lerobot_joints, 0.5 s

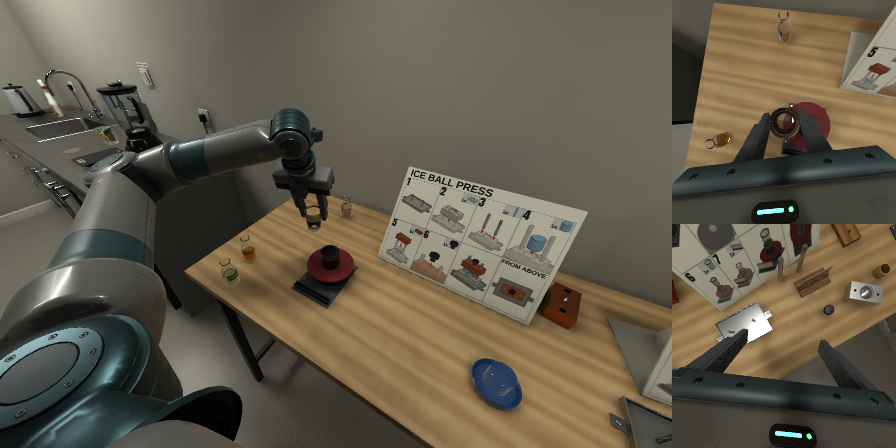R joints 58 89 -38 134 -97 102 79, 427 -504 211, 28 -20 -94, -59 -81 0, 128. L joints 84 68 -69 125 -103 98 71, 553 396 192, 34 12 -93, 30 -95 -1, 49. Torso joints 720. Base. Head 33 38. Camera 126 47 579, 66 43 -61, 54 -84 0
{"right_j1.pos": 58.0, "right_j2.pos": 88.7, "right_j3.pos": -37.7, "right_j4.pos": 134.3, "right_j5.pos": -96.5, "right_j6.pos": 101.5, "right_j7.pos": 78.8, "right_grip.pos": 100, "left_j1.pos": 84.5, "left_j2.pos": 67.7, "left_j3.pos": -69.1, "left_j4.pos": 124.9, "left_j5.pos": -103.4, "left_j6.pos": 98.3, "left_j7.pos": 71.1, "left_grip.pos": 38, "t1.pos": 720.1, "forward.pos": 0.0, "left.pos": 0.0, "turn_left.pos": 0.0, "pan.pos": 33.0, "tilt.pos": 37.6}

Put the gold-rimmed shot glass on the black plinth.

{"right_j1.pos": 57.9, "right_j2.pos": 88.9, "right_j3.pos": -37.8, "right_j4.pos": 134.4, "right_j5.pos": -96.6, "right_j6.pos": 101.2, "right_j7.pos": 78.8, "right_grip.pos": 100, "left_j1.pos": 80.2, "left_j2.pos": 63.8, "left_j3.pos": -71.4, "left_j4.pos": 130.0, "left_j5.pos": -107.3, "left_j6.pos": 94.3, "left_j7.pos": 72.7, "left_grip.pos": 33, "t1.pos": 721.4, "forward.pos": 0.0, "left.pos": 0.1, "turn_left.pos": 0.0, "pan.pos": 33.0, "tilt.pos": 37.6}
